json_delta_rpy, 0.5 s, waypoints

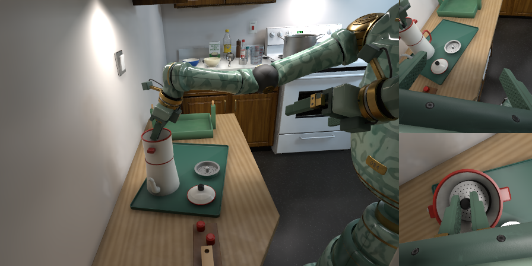R 702 -255 1011, 43 -16 -89, -34 -94 0, 14. L 339 -7 1139, 27 -82 -50, -93 -8 -36, 110. Base. Camera 637 428 1350, -10 -89 -45, -99 13 -5

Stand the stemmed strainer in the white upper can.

{"right": {"position": {"x": 0.2, "y": 0.0, "z": -26.6}, "rotation": {"roll": 0.0, "pitch": -0.1, "yaw": 0.0}, "grip": 0.00}, "left": {"position": {"x": -0.1, "y": 0.1, "z": 0.1}}}
